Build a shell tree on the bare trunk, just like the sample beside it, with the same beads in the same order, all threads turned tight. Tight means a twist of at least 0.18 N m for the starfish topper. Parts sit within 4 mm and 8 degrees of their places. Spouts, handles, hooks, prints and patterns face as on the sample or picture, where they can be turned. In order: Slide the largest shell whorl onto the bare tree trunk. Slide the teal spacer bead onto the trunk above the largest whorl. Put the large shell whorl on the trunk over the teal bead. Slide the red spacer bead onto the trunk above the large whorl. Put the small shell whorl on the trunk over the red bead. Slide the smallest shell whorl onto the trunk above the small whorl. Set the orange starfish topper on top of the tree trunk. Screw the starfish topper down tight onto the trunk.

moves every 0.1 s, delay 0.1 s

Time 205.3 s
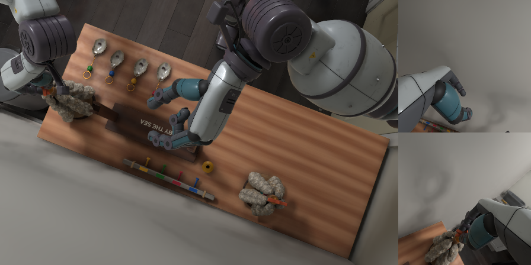C586 R397722296499600499401499486001t522547653i533567654m512569654e391644407 L480656267419559496495501600020t522470654i523413655m509446593e616687279

R500518499502521500500
R500518499502521500500
R500518499501521499500
R500518499501522499500e506505476
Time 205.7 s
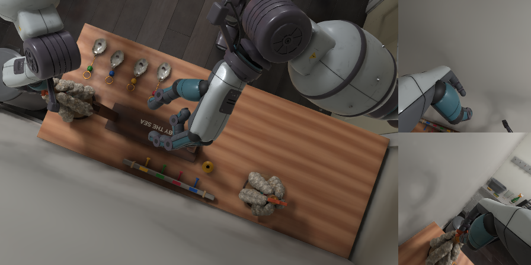C586 R397722296499600499401499515001t521547652i533567654m513569654e393645399 L480656267419559496495501600020t522470654i523413655m509446593e616687279

R500518499502523499500e507505475
R500518499502525499500e508507473
R500518499502527499500e508509475
R500518500501527500500e507510477
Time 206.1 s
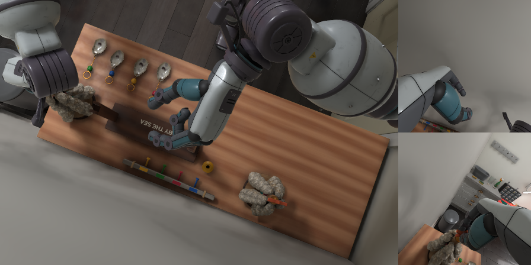C586 R397722296500600499411500546001t520547652i533567654m513570654e395645390 L480656267419559496495501600020t522470654i523413655m509446593e616687279

R500518500501527500500e508507477
R500518500502527499500e509499477
R500518499502527499500e511491476
R500518500501525499500e510489478
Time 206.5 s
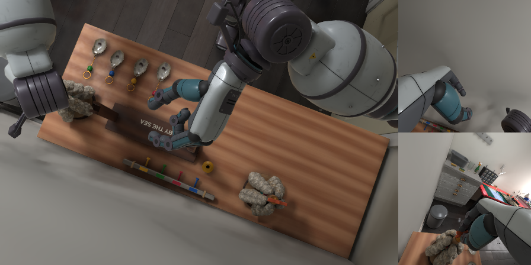C586 R397722296500600500434500575001t518548652i533565653m513572654e399643382 L480656267419559496495501600020t522470654i523413655m509446593e616687279

R500518500501516500500e507494486
R500518500501507500500
hold
hold
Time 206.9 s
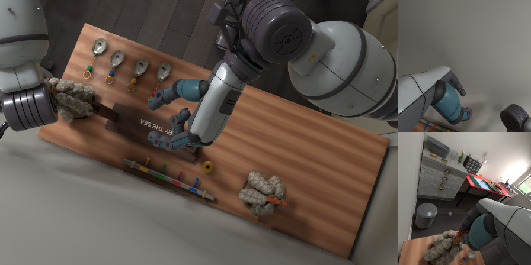C586 R397722296499600500449499586000t517548652i533564653m514573655e401640379 L480656267419559496495501600020t522470654i523413655m509446593e616687279

hold
R500518500500509499500e502505494
R500518500500516499500e505499490
R500519500500515499500e505499489
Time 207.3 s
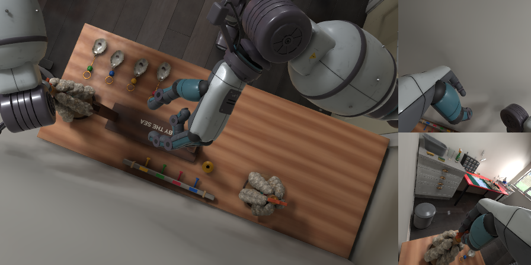C586 R397722296500600500458500591000t516548652i533564653m514573655e401639377 L480656267419559496495501600020t522470654i523413655m509446593e616687279

R500518500501510500500
R500518500501507500500
R501518500500507500500
R503520499500506499500e503502494
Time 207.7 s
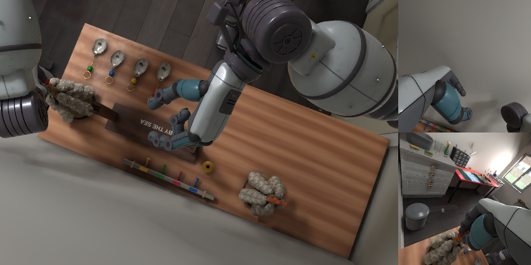C586 R397722296499600500468500595000t515548651i533563653m514574655e402638376 L480656267419559496495501600020t522470654i523413655m509446593e616687279

R505521499501506498500e513478483
R503520500501507499500e523456475
R500519500500512500500e530451470
R498519500500515500500e527467472
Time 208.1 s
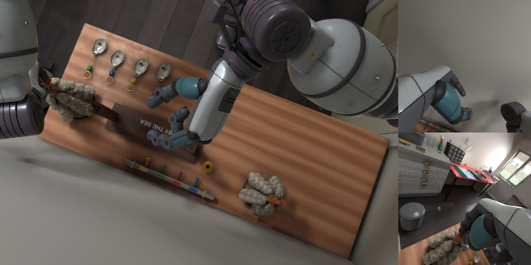C586 R398722296500600500477500597000t514549651i532563652m514574655e410622368 L480656267419559496495501600020t522470654i523413655m509446593e616687279

R497518499e516487482
R498518499500505499500t511533486i498488495
hold
hold
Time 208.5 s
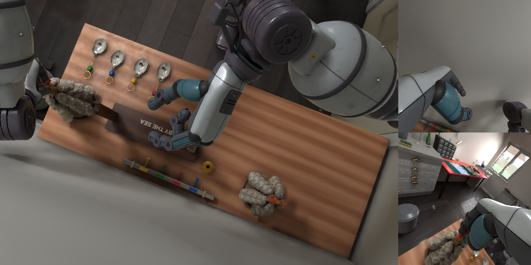C586 R397722296501600500486500599000t513549651i534561652m514575655e414617365 L479656267419559496496501600020t522470654i523413655m509446593e616687279

R501518499
R501517499500498500500t507520493i498494497m495485495
R500515499500491500500t501503499i499499499m499497499e495508502
R500512499500485500500t500499500i500501500m500499500e491510507
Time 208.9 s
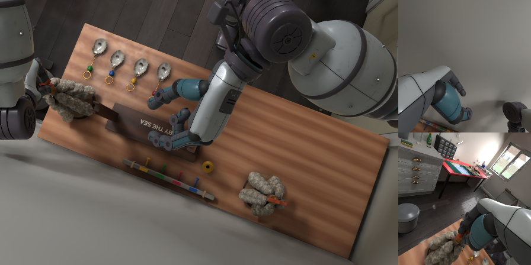C586 R397722296501600500481500598000t514548651i534563653m514575655e414617366 L480656267419559496495501600020t522470654i523413655m509446593e616687279

R500508499500482500500m501500500e488511512
R501504499500481500500t500499500m500501501e488509514
R500501499500482500500i500500499m500502501e488509515
R500496499500484500500t500496500i500502499m501505500e490506514
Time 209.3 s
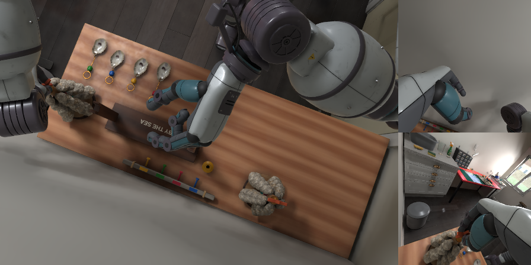C586 R397722296501600501457499590004t514546651i535565653m514576655e409620371 L479656267420559496495501600020t522470654i523413655m509446593e616687279

R500490499500490500500t503491501i501511500m498506500
R501484499499493501500t506488501i500516500m497507499
R501481500499493501500t506490501i499516501
R501484501500487501500t504499501i498504502m497498500
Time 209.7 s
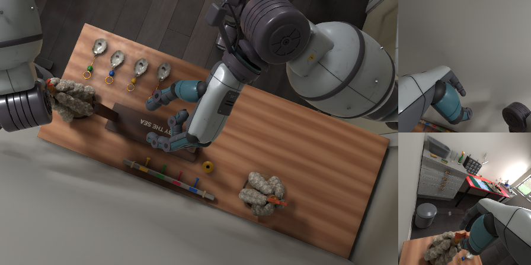C586 R397716295500600500446500584027t519535653i535581653m512584654e407618376 L479655267419559496495501600020t522470654i523413655m509446593e616687279

R500492501500477500500t502501500e489504519
R500500501500468500500t501502500m498497500e482515528
R499504501500464500500i500499500e481516532
R499502500500463500500e482515534
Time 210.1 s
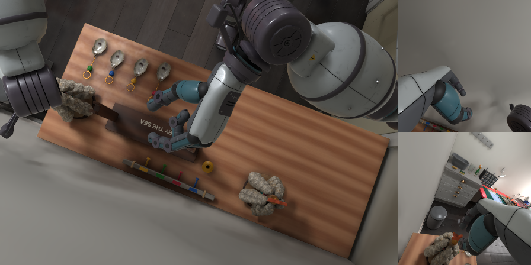C586 R397713295500600500417500556024t521536653i533580655m509580655e402621385 L479655266419559496496501600020t522470654i523413655m509446593e616687279

R501503500500463500500
R501504501500463500500e481522540
R500500499499462500500e483521542
R499503501499463499500e483528545
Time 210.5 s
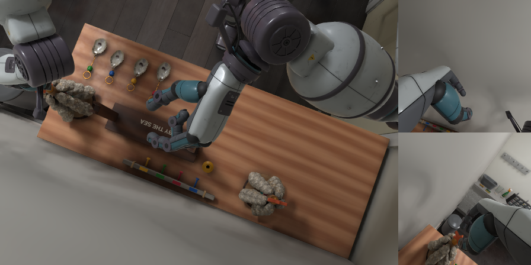C586 R397714295499600501400499508024t521536653i533580655m509580655e395628400 L479656266419559496495500600020t522470654i523413655m509446593e616687279

R499501501499463499500
R499504502500463500500
R500502500499463500500
R501501500499463499500
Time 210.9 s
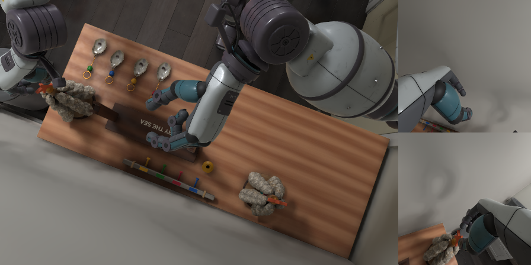C586 R397714295499600501410499457024t521536653i533580655m509580655e390635416 L479656267419559496496501600020t522470654i523413655m509446593e616687279

R500502501499463499500e496510537
R499502501499462499500
R499502500499462499500
R499501500499463499500
